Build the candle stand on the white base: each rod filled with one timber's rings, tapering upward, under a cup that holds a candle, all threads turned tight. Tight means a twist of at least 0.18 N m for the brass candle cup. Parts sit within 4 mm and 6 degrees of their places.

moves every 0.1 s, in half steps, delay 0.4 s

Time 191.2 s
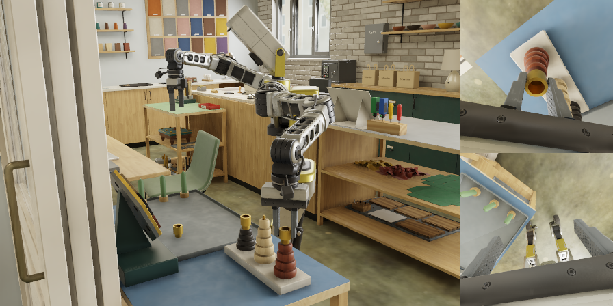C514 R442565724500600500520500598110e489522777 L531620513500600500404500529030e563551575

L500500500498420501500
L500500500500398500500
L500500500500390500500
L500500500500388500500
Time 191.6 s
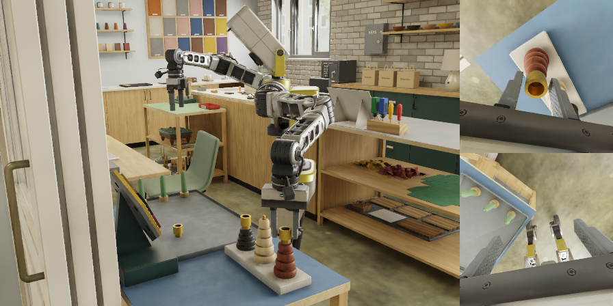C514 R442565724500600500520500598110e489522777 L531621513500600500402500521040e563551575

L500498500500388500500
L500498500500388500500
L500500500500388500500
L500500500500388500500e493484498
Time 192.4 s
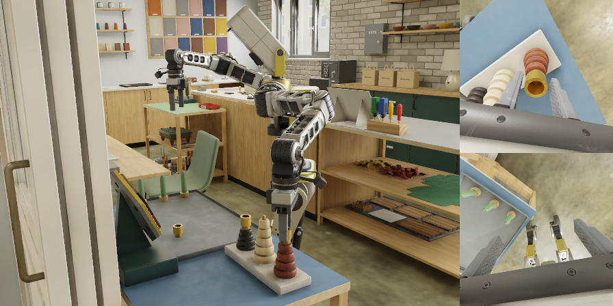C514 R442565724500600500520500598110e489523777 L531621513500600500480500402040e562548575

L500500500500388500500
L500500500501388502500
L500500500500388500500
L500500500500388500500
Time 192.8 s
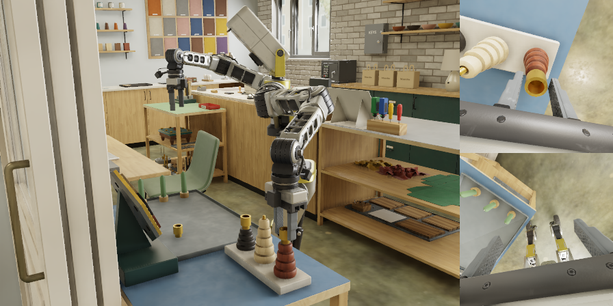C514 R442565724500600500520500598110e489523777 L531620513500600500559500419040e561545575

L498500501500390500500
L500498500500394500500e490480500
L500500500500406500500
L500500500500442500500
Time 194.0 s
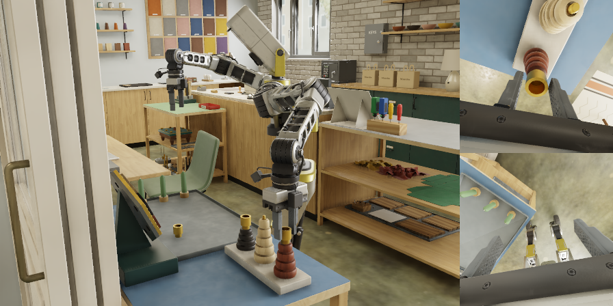C514 R442565724500600500520500598110e489523777 L531620513500600500580500560030e558539574

L500500500500608500500
L500502500500612500500
L500502500500614500500
L500502500500612500500
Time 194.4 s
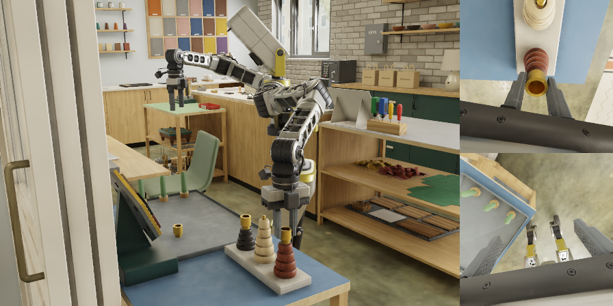C514 R442565724500600500520500598110e489523777 L531620513500600500597500524030e559540575

L500502500500612500500
L500502500500612500500
L500502500500612500500
L500502500500612500500e502508499
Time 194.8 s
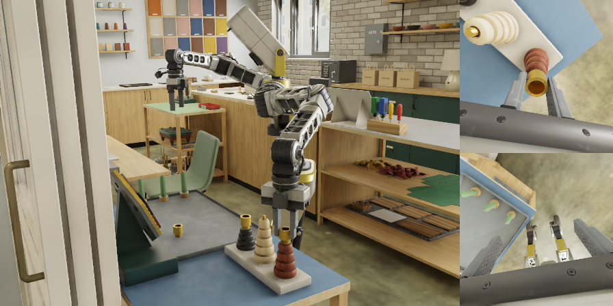C514 R442565724500600500520500598110e489522777 L531620513500600500583500444030e561543575

L500502500500612500500
L500502500500612500500
L500504500500612500500
L500504500500614500500
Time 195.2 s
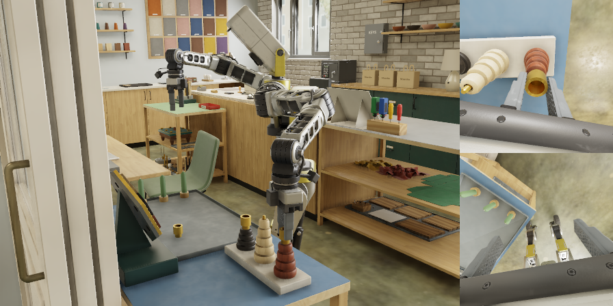C514 R442565724500600500520500598110e489522777 L531620513500600500504500400030e562547575

L500504500500614500500
L500504500500614500500
L499504498500612500500
L499504498500608500500
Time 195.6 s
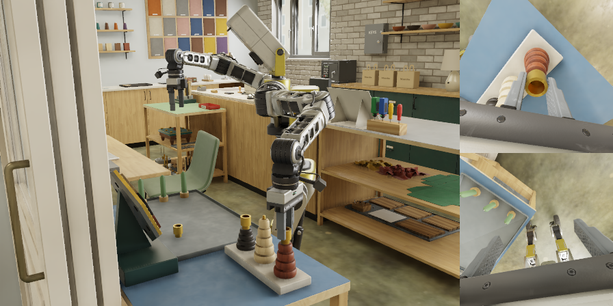C514 R442565724500600500520500598110e489522777 L531620513500600500437500422030e562548575

L500502500500596500500
L500502500500560500500
hold
hold
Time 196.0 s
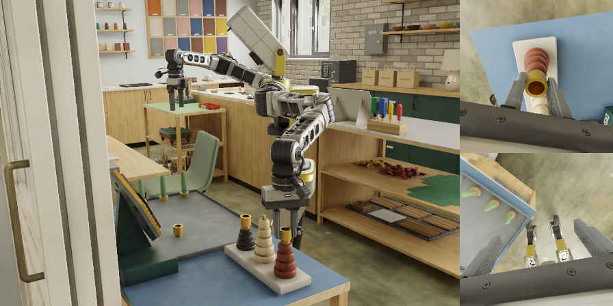C514 R442565724500600500520500598110e489522777 L531621513500600500400500493030e563550575

hold
L499502498500502500515
hold
hold
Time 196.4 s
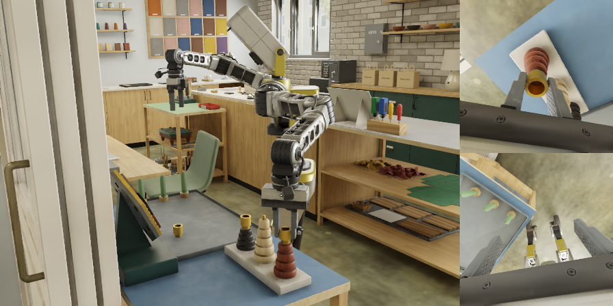C514 R442565724500600500520500598110e489522777 L531621513500600500404500528030e563551576

hold
hold
hold
L500476500
L500446500
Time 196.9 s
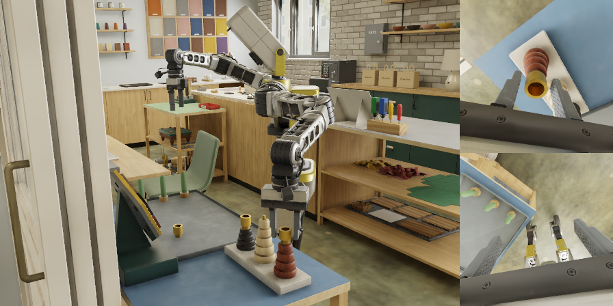C514 R442565724500600500520500598110e489522777 L531621513500600500404500529045e563551575

L501418502
L500400503500498500500
L493392508500492500500e502444509
L485392514500484500500
L471398525500472500500
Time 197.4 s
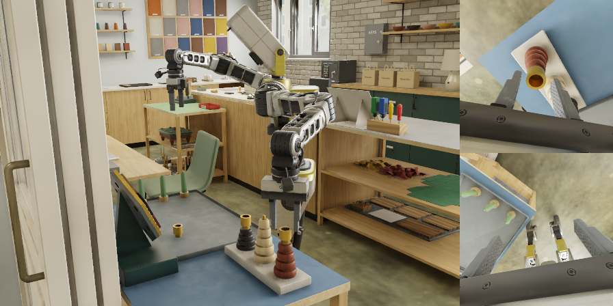C514 R442565724500600500520500598110e489522777 L531613513500600500404500529045e563549576

L458410538500456500500
L444436554500438500500
L432462566501426502500
L426490571501420502500
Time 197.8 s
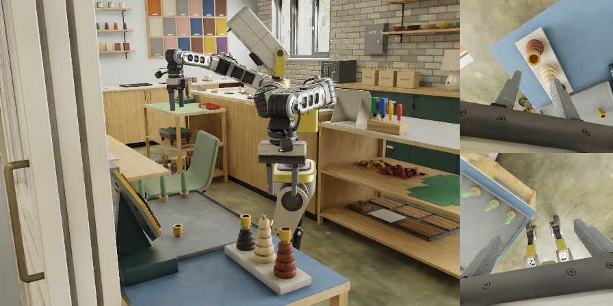C514 R442565724500600500520500598110e489523777 L527588516500600500401500517045e564535578

L424512572501416502500
L426530571501416502500e488480501
L426542571501418502500
L427548570503418500500
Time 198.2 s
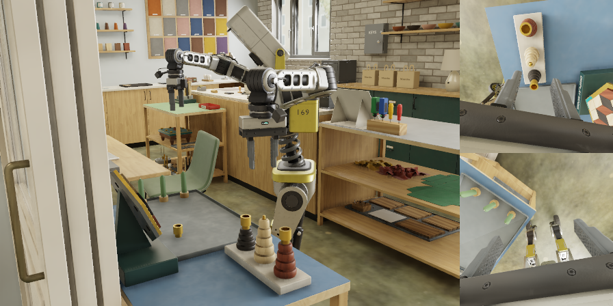C514 R442565724500600500520500598110e489523777 L516578527500600499403500474045e565530580

L427550570502418499500
L427550570500420500500
L427550570500420503500
L428548567501418502500
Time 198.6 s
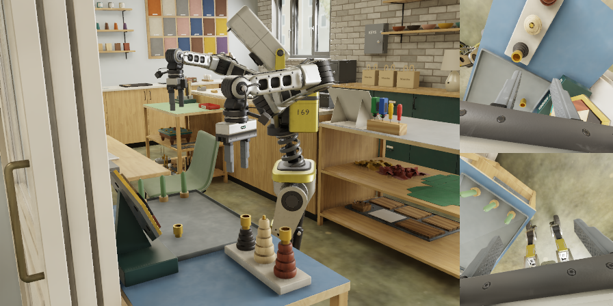C514 R442565724500600500520500598110e489523777 L500585543500600500436500423045e562525581

L428550567501418502500
L428550567500420500500
L429550568500420500500
L429550568501420502500
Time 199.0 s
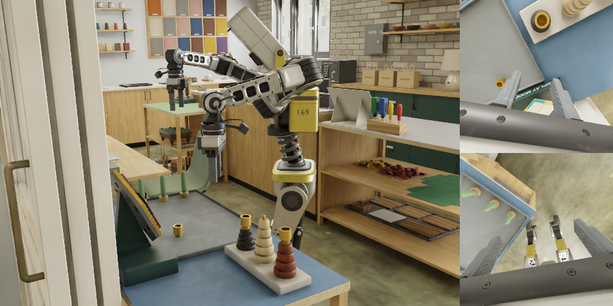C514 R442565724500600500520500598110e489523777 L485596558500600500490500400045e553523578

L431554567501422502500
L436566561500428500500
L444578552500438500500
L458590538500452503500
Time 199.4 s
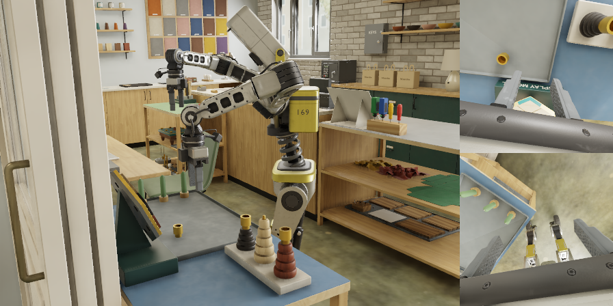C514 R442565724500600500520500598110e489523777 L469607573501600500548500412045e539526573

L471594528500466503500
L487580515500480500500
L495556507
L498530501
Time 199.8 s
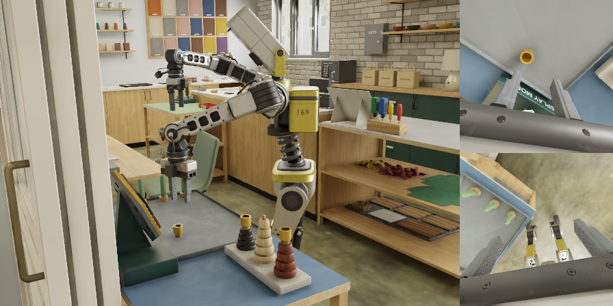C514 R442565724500600500520500598110e489523777 L456622585501600500584500445045e523538570

hold
hold
hold
hold
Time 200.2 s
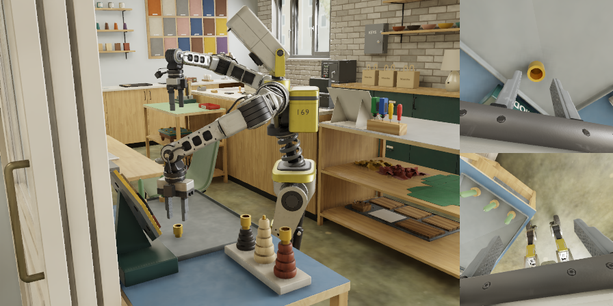C514 R442565724500600500520500598110e489523777 L454638588501600500590500456045e515549570

L500520500
L500540500
L500546500
L500538500
L502522499
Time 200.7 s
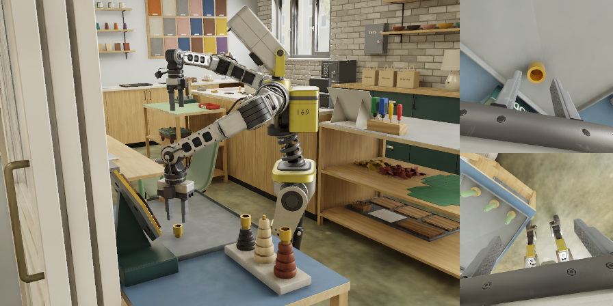C514 R442565724500600500520500598110e489523777 L453639588500600500590500456045e515551571

hold
hold
L500500500500500500478
hold
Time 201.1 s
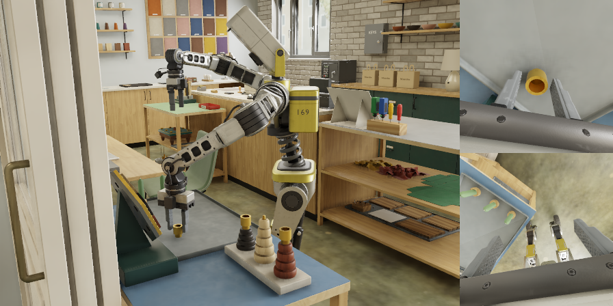C514 R442565724500600500520500598110e489523777 L453647588500600500590500456045e513554571

hold
hold
hold
hold
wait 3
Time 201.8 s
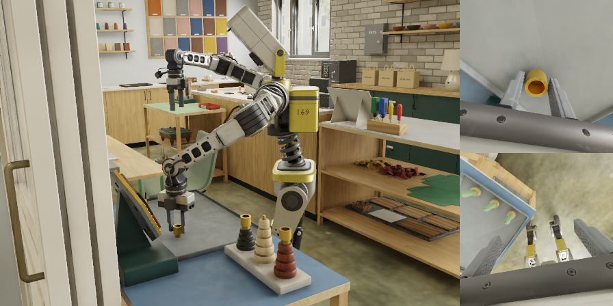C514 R442565724500600500520500598110e489523777 L453647588500600500590500456030e513555571

hold
L508480494500492500500
L517458486500480500500
L537444469500460500500
L557440453500442500500
L570444443500432500500
L573450440500426500500e557420511
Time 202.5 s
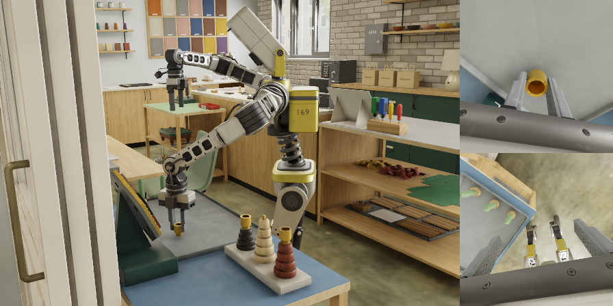C514 R442565724500600500520500598110e489523777 L455645587500600500592500460030e513553571

L574454439500424500500
L574454439500424500500
L574454439500424500500
L574454439500424500500
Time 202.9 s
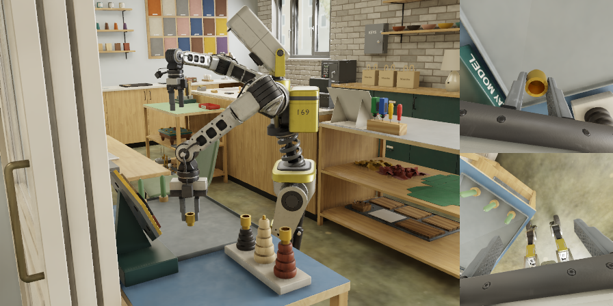C514 R442565724500600500520500598110e489523777 L469631575500600500600500510030e526532571

L574454439500424500500
L574452439502424499500
L574452439500424497500
L574454439499426498500
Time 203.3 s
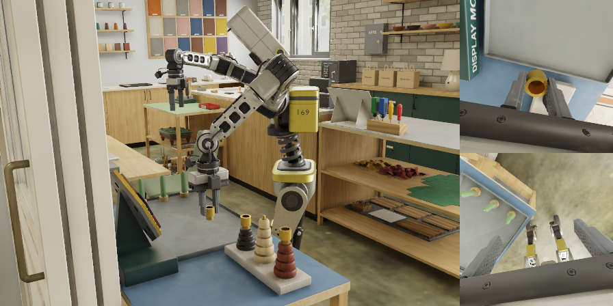C514 R442565724500600500520500598110e489523777 L483623564499600500582501557030e535522575

L574456439500426500500
L574456439500426500500
L571466442500428500500
L563480448499434498500
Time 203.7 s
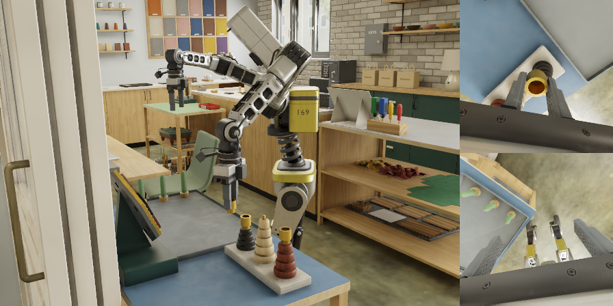C514 R442565724500600500520500598110e489523777 L499613550500600500538500593030e545513581

L544504463499454498500
L525524480499476498500
L509522493500492500500
L502508499500498500500
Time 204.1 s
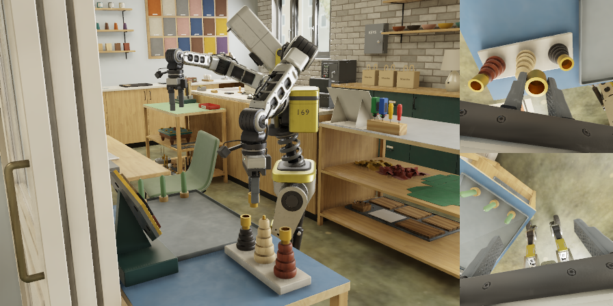C514 R442565724500600500520500598110e489523777 L514605537499600500484500599030e550509585

hold
L498498501
hold
hold
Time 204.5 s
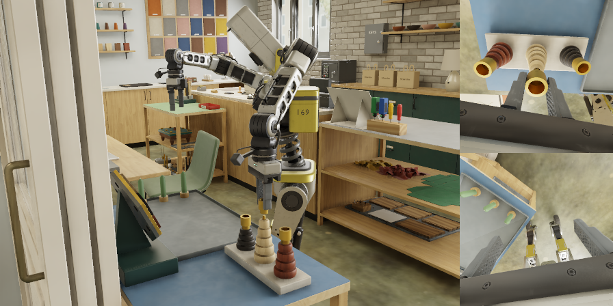C514 R442565724500600500520500598110e489523777 L519608533500600500467500594030e550511584

L500504500
L500510500
L500514500
L500512500
L500510500
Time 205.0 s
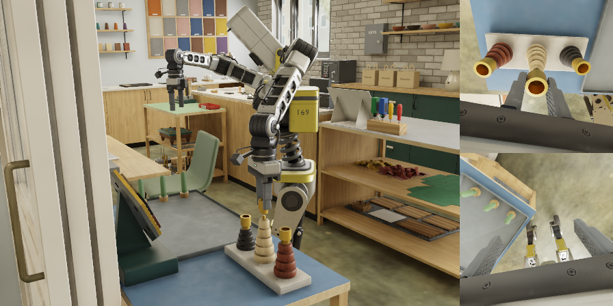C514 R442565724500600500520500598110e489523777 L519608533500600500467500594030e550511583

L500508500
L500506500
hold
hold
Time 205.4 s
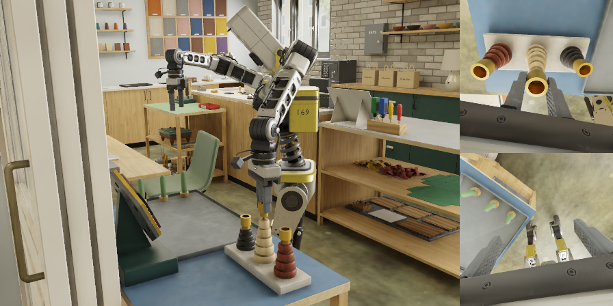C514 R442565724500600500520500598110e489523777 L519611533500600500467500595030e550512582

L500504500500546500500
L500504500500592500500
L500504500500610500500
L500504500500612500500
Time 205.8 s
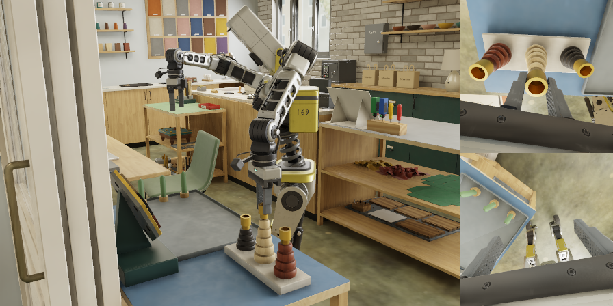C514 R442565724500600500520500598110e489523777 L519611533500600500467500595030e549513582

L500504500500614500500
L500504500500614500500
L500504500500614500500
L500504500500614500500
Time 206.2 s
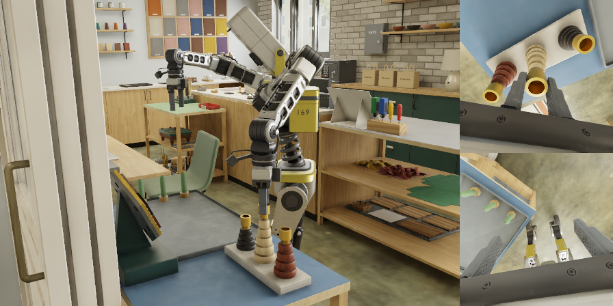C514 R442565724500600500520500598110e489523777 L519611533500600500539500592030e556517582

L500504500500614500500
L500504500500614500500
L500504500500614500500
L500504500500614500500
